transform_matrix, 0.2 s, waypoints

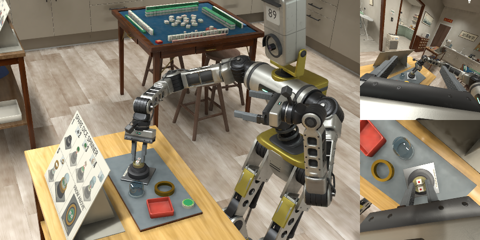R 542 -234 88, 22 19 -96, 64 -77 0, 27. L 399 171 467, 44 -90 -7, -89 -44 13, 110. Base. Camera 1347 1124 1155, -52 -70 -49, -81 58 3
right matrix: 0.733 0.642 0.224 0.542 0.613 -0.766 0.193 -0.234 0.296 -0.004 -0.955 0.088; gripper: 0.027
left matrix: 0.151 -0.886 0.438 0.399 -0.003 -0.443 -0.896 0.171 0.989 0.134 -0.070 0.467; gripper: 0.110
base: 0.000 0.000 0.000

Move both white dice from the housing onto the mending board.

right matrix: 0.732 0.643 0.224 0.542 0.614 -0.766 0.193 -0.234 0.295 -0.004 -0.955 0.086
